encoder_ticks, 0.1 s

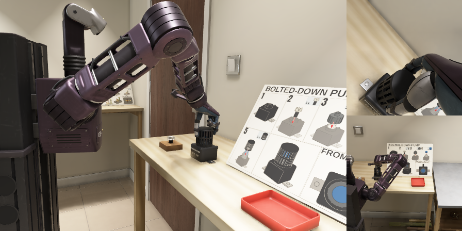R joints 131 28 -126 118 79 -44 71, 476 -15 944, 0 0 -100, 91 42 0, 62, tips 13 2 105, 20 78 106, 5 76 105, -9 34 55, -17 33 50. Torso joints 540. Base. Camera 223 -784 1128, 17 97 -16, 98 -17 3
3544,2366,614,3392,2948,1552,2857,62,13,2,105,20,78,106,5,76,105,-9,34,55,-17,33,50,540,0,0,2048

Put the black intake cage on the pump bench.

3543,2365,614,3393,2945,1552,2860,49,13,15,105,20,72,106,5,70,105,-9,34,53,-17,33,49,540,0,0,2048
